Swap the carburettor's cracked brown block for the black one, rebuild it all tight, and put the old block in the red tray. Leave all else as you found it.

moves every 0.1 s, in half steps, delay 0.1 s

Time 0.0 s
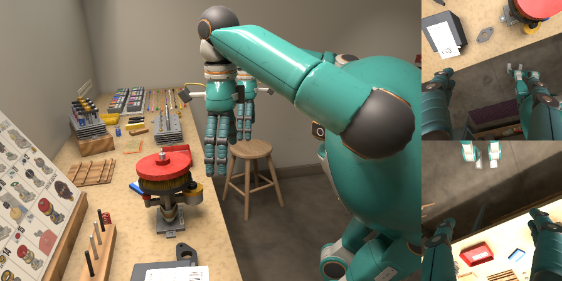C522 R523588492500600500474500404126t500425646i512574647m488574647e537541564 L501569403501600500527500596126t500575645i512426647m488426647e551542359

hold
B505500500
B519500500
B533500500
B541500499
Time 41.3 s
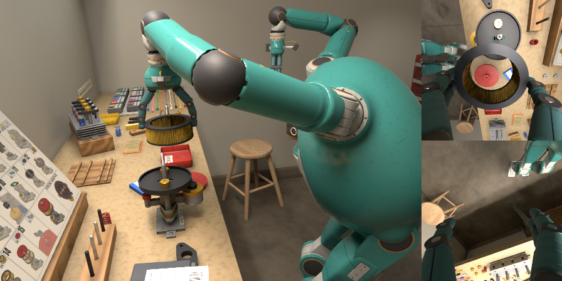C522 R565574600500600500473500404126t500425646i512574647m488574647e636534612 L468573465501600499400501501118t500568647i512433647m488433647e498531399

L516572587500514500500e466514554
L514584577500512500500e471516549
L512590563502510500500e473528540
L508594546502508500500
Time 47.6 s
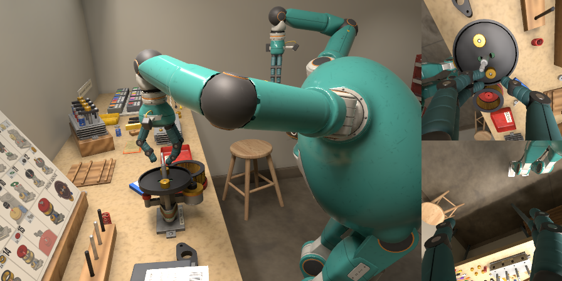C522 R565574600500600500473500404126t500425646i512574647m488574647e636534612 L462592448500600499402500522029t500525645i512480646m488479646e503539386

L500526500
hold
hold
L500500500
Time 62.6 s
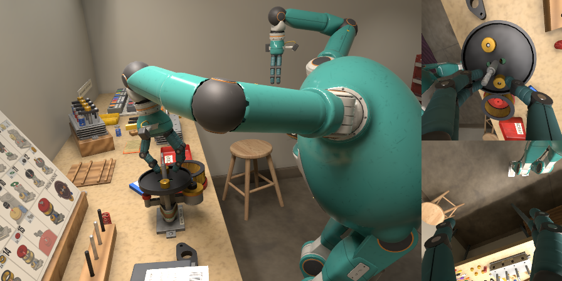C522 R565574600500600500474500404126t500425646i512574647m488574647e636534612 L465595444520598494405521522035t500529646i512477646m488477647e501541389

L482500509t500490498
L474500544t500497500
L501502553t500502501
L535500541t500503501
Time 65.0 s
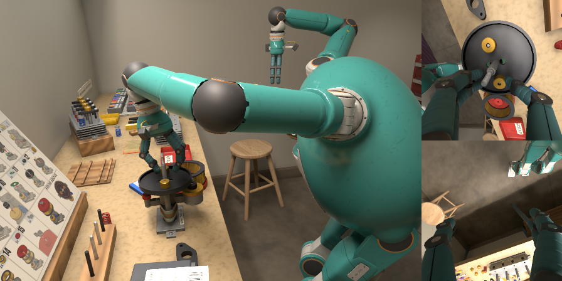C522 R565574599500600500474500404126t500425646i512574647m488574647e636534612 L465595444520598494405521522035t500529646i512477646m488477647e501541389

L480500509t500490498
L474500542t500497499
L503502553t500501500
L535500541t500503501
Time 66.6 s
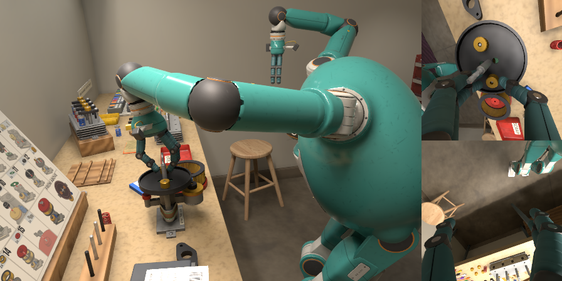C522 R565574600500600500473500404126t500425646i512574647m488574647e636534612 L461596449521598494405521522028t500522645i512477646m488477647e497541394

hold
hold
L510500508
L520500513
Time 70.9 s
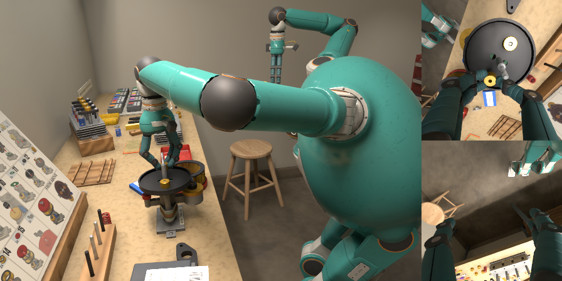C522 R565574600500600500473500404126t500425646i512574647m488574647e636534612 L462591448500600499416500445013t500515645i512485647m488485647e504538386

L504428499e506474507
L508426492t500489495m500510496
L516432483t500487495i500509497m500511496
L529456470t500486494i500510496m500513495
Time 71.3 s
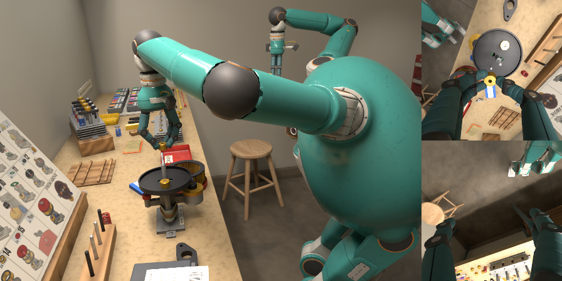C522 R565574600500600500473500404126t500425646i512574647m488574647e636534612 L464576446500600499416500445013t500515645i512485646m488485647e506533387

L539486457500502500500
L548520446t500486494i500510496
L553548441
L554570443502500500500t500490496i500506498m500510496
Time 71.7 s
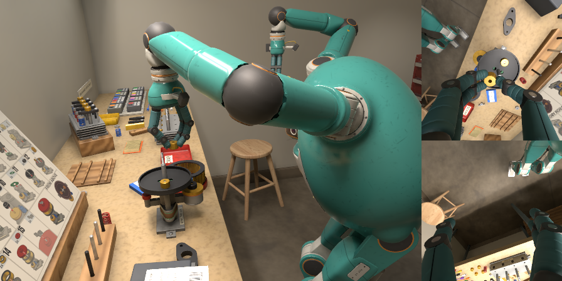C522 R565574600500600500473500404126t500425646i512574647m488574647e636534612 L474579435500600499416500446012t500515645i512486646m488485647e516535376

L548582446t500489495i500507497m500511496
L543588452t500489496i500507498
L539592457t500488495i500508497m500512496
L534598464t500486494i500509497m500513495
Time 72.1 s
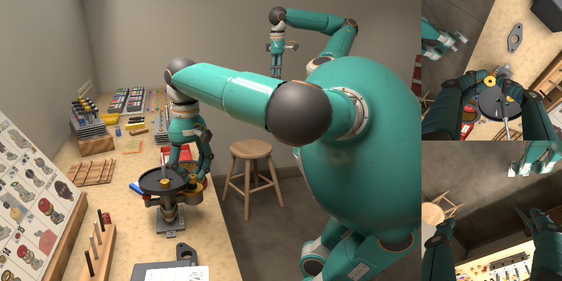C522 R565574600500600500473500404126t500425646i512574647m488574647e636534612 L484598425500600500416500446013t500515645i512485646m488485647e530540365

L527600470t500485494i500510497
L517596479
L509590487
L503572495
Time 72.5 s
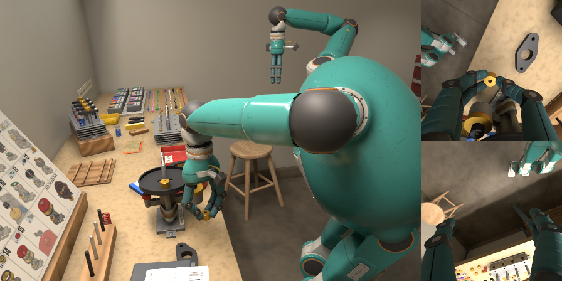C522 R565574600500600500473500404126t500425646i512574647m488574647e636534612 L489619420501600500416501446012t500514645i512486646m488485647e534541363

L500552500
L500534500
L500520500t500488495i500508497m500512496
L500508500t500490496i500507497m500510496
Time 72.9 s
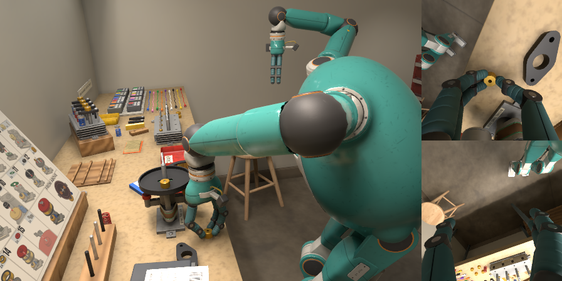C522 R565574600500600500473500404126t500425646i512574647m488574647e636534612 L489627420501600500416501446012t500515645i512486646m488485647e532542364

Lm500511496
Lt500488495i500508497m500512496
Lt500486494i500509497m500512496
Lt500489496i500507498m500510497
Lt500496499i500502499m500503499
L500500500t500501500i500499500m500499500
Lt500502500i500498500m500498500
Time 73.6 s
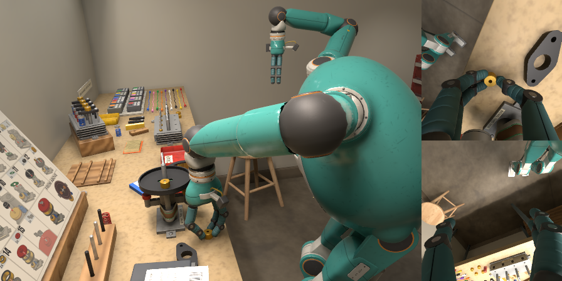C522 R565574600500600500473500404126t500425646i512574647m488574647e636534612 L489627420500600501416501446014t500516646i512485646m488484647e532542364

Lt500503500i500497500m500497500
L500500500t500504500i500496500m500496500
L500496500t500508499i500492500m500493499
L500486500t500506500i500494501m500495500
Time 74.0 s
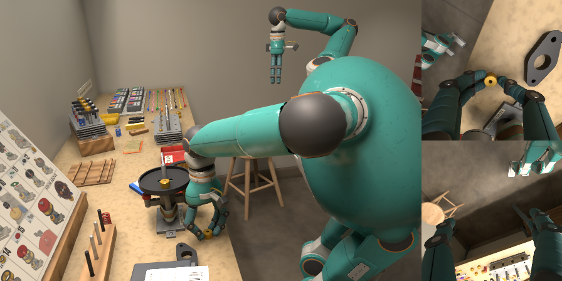C522 R565574600500600500473500404126t500425646i512574647m488574647e636534612 L489627420501600500416501446023t500521646i512481646m488480647e532542364

L500474500
L498456500500502500500t500501500i500499500
L497438503500506500500
L489416505500518500500
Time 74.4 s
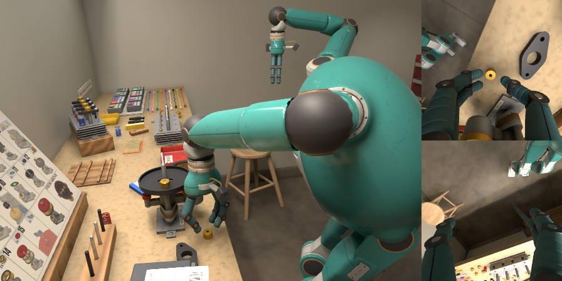C522 R565574600500600500473500404126t500425646i512574647m488574647e636534612 L488618420500600500415500448030t500524645i512477647m488477647e534541363

L478398512500532500500
L465390517500550500500
L456392522498564500500
L451400525498572500500
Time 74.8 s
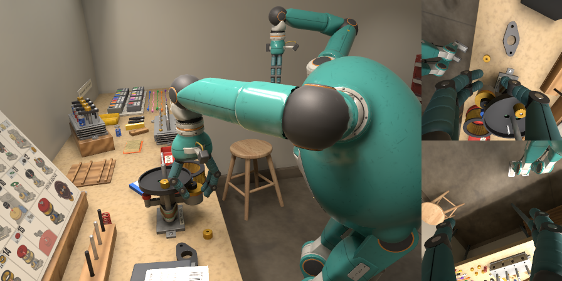C522 R565574600500600500473500404126t500425646i512574647m488574647e636534612 L481595423500600500402500481030t500524645i512477646m488477647e530539366

L447410528498576500500e445482537
L447424528498578500500
L447432528498580500500
L454458522498568500500
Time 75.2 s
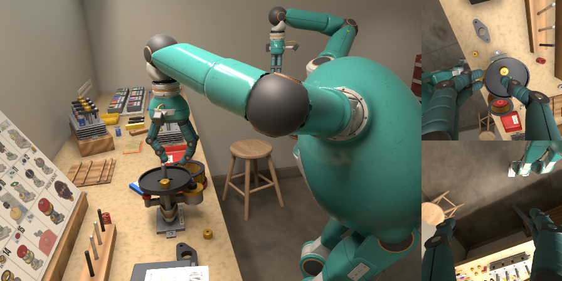C522 R565574600500600500473500404126t500425646i512574647m488574647e636534612 L470577429500600499407501537030t500524645i512477646m488477647e518536374

L463486518500552500500
L478520510500532500500
L489548505500516502500
L496558501
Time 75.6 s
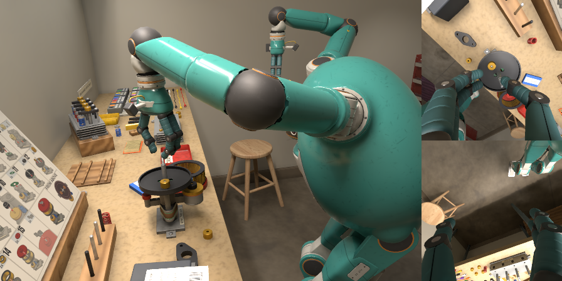C522 R565574600500600500473500404126t500425646i512574647m488574647e636534612 L464580432501600499421501561030t500524645i512477646m488477647e513537377

L498554500500502500500
L500538500
L500522500
L500510500
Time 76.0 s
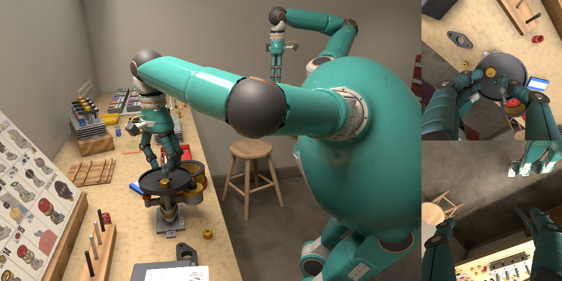C522 R565574600500600500473500404126t500425646i512574647m488574647e636534612 L464589432501600499421501562030t500524645i512477646m488477647e513539376

hold
hold
hold
L500520500
L502540500
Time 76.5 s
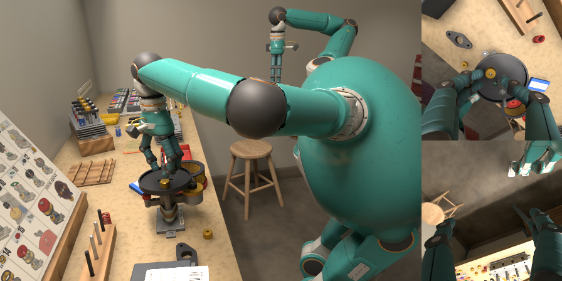C522 R565574600500600500473500404126t500425646i512574647m488574647e636534612 L464590432500600499421501562030t500524645i512477646m488477647e513539376

L502540500
L500526500
L500512500
hold
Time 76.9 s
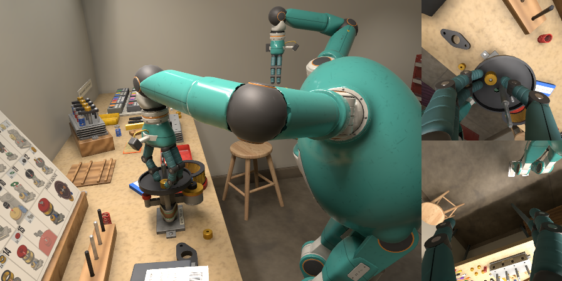C522 R565574600500600500473500404126t500425646i512574647m488574647e636534612 L464597432501600499421501562030t500524645i512478646m488477647e514540376

L500502500
Li500499501
Lt500496500i500503501m500505500
Li500504501m500506500
Lt500496500i500504500
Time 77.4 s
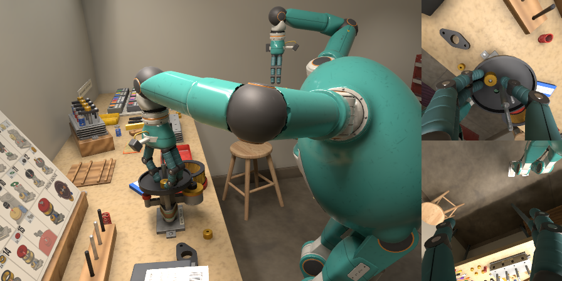C522 R565574600500600500473500404126t500425646i512574647m488574647e636534612 L464597432501600499421501562025t500522645i512480647m488480647e513541376

Lt500496500i500506500m500506500
Lt500496500i500506500m500506500
Lt500496500i500505500m500506500
Lt500496500i500501499m500501499
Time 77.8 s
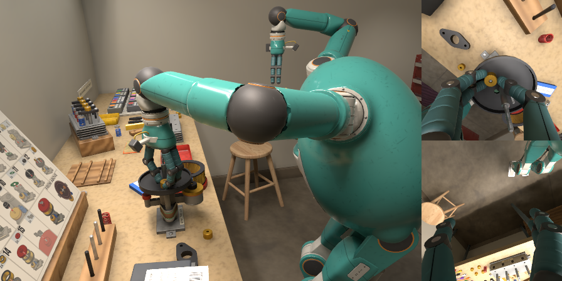C522 R565574600500600500473500404126t500425646i512574647m488574647e636534612 L465597432501600499421501562016t500518646i512485647m488485648e514541376

Lt500495498i500505498m500506498
Lt500485493i500513495m500514494
Lt500475487i500521491m500523490
Lt500474485i500523489m500524488
Lt500474486m500524489
L500498502500492500500t500479490i500517493m500520492
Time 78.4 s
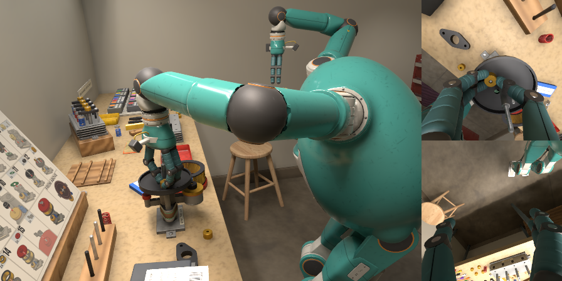C522 R565574600500600500473500404126t500425646i512574647m488574647e636534612 L464598432501600499421501562011t500515644i512488646m488486647e513541376

L500498500500458500500t500482492i500514494m500518493e502492501
L500498500500420500500
L500498500500402502500
L500498500500400502500t500480491i500516494m500519492
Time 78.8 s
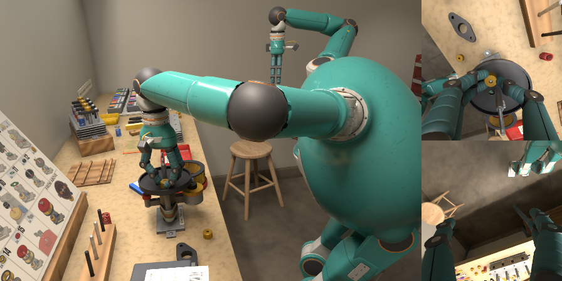C522 R565574600500600500473500404126t500425646i512574647m488574647e636534612 L464597431500600499401501517012t500516645i512487646m488486647e514540376

L498498500500400500500t500477488i500518492m500521490
L498498500500406500500t500475487i500520491m500523489
L498498500500442500500t500474486i500521490m500524489
L498498500500480500500
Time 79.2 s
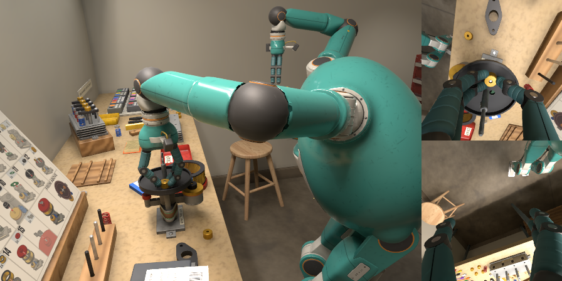C522 R565574600500600500473500404126t500425646i512574647m488574647e636534612 L465597431501600499410500456011t500515645i512487646m488486647e514540376

L498498500500496500500
hold
Lt500480490i500516493m500518492
Lt500493497i500506498m500507498
Lt500501500i500499500m500499500
Lt500502500i500498500m500498500
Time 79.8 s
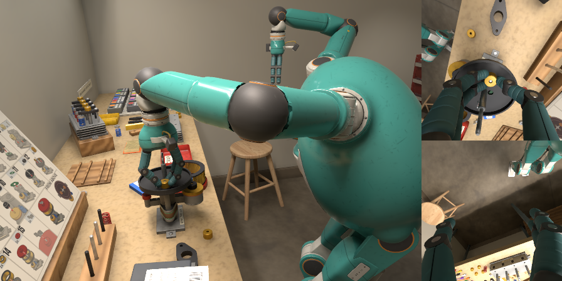C522 R565574600500600500473500404126t500425646i512574647m488574647e636534612 L465597431501600499411500454014t500516645i512486647m488485647e514540376

Lt500503500i500497500m500497500
L498500500t500504500i500497500m500496500
Lt500507500i500492499m500492499
Lt500505500i500492499m500494499
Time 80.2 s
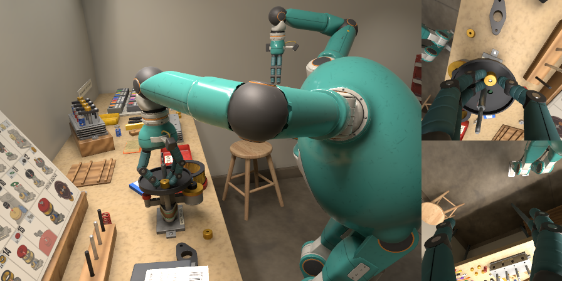C522 R565574600500600500473500404126t500425646i512574647m488574647e636534612 L464597431500600499411500454023t500521645i512481647m488480647e514540376

Li500494500
Li500498500m500499500
L500500500501500498500
L495494497509500479500i500501500
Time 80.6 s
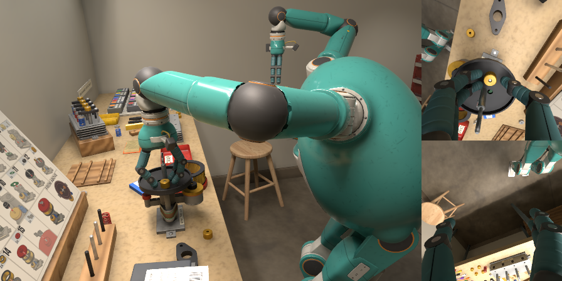C522 R565574600500600500473500404126t500425646i512574647m488574647e636534612 L464597431501600499411501454030t500524645i512476646m488477646e514540376

L492490500518500464500e476500521
L501492527516500473500t500500501e473496525
L514496548506500490500
L522500529
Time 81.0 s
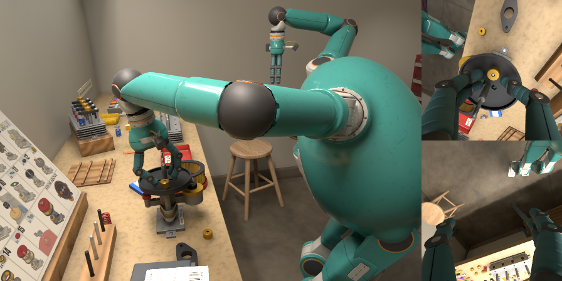C522 R565574600500600500473500404126t500425646i512574647m488574647e636534612 L465596436519598508413521455030t500524645i512477646m488477646e509540380

L519500495
L511500477
L509502471
L516502467
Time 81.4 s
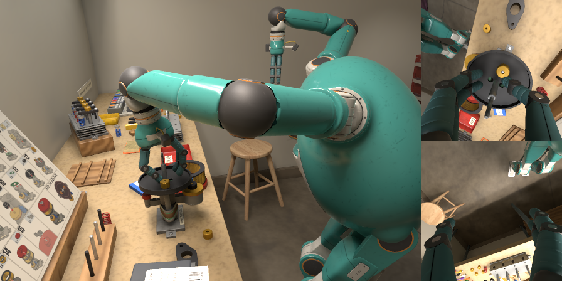C522 R565574600501600500473500404126t500425646i512574647m488574647e636534612 L467595435518598509412520456035t500529647i512477646m488477646e511540378

L524504471t500495498
L524504471t500491498
L512502476t500489497
L478500495t500490498
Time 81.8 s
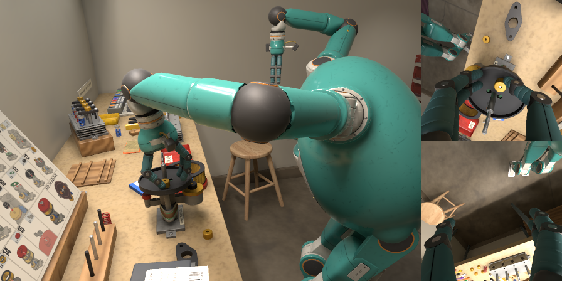C522 R565574599500600500474500404126t500425646i512574647m488574647e636534612 L470596429518598509413520455031t500525645i512477646m488477646e516540374

L453500516t500497499
L470502543t500501501
L504500555t500503501
L520498530
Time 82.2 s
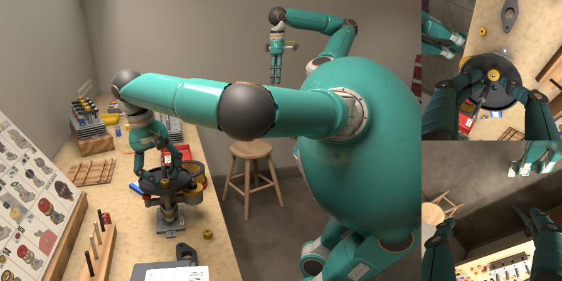C522 R565574600500600500473500404126t500425646i512574647m488574647e636534612 L465596437519598508413521455028t500522645i512477646m488477646e509540380

L521498493
L512500474
L509502469
L515504469
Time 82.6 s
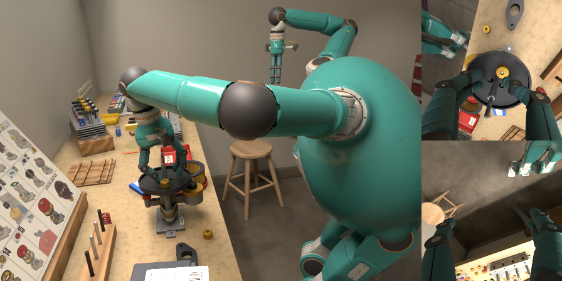C522 R565574600500600500473500404126t500425646i512574647m488574647e636534612 L467595435518598509412520456035t500529646i512477646m488477646e511540378

L524504473t500494499
L522504474t500491498
L511502477t500489498
L480500495t500490498
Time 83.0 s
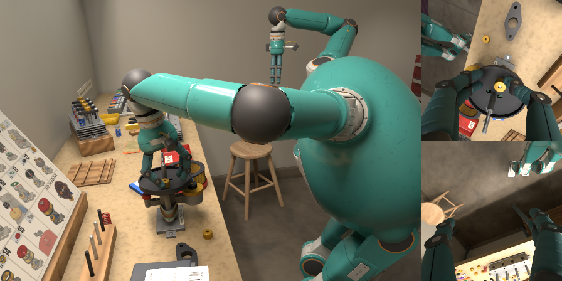C522 R565574600500600500474500404126t500425646i512574647m488574647e636534612 L470596429518598508413520455030t500524645i512477646m488477646e515540374

L454500516t500497500
L470500543t500501500e463494534
L502500557t500503501
L520498530
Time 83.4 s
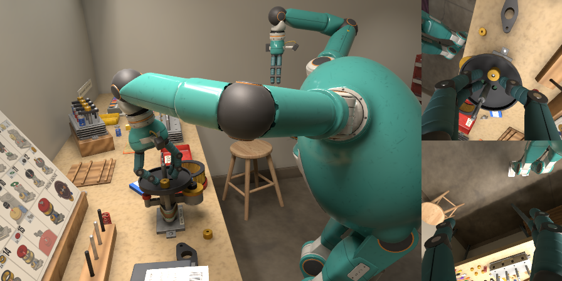C522 R565574600500600500473500404126t500425646i512574647m488574647e636534612 L465595437519598508413521455028t500522645i512477646m488477646e509540380

L521500493
L512500474
L509502471
L517504469
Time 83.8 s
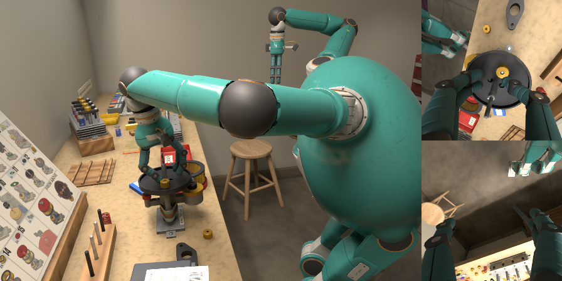C522 R565574600501600500473500404126t500425646i512574647m488574647e636534612 L467595435518598509412520456035t500529647i512477646m488477646e511540378

L524504473
L524502473t500491498
L512502476t500489497
L478500493t500489497
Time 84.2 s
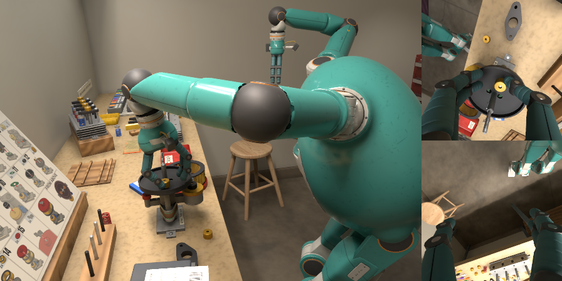C522 R565574599500600500474500404126t500425646i512574647m488574647e636534612 L470596429518598508413520455031t500525645i512477646m488477646e516540374

L451500510t500497499
L462502514t500501501
Lt500503501
L500498500t500503501
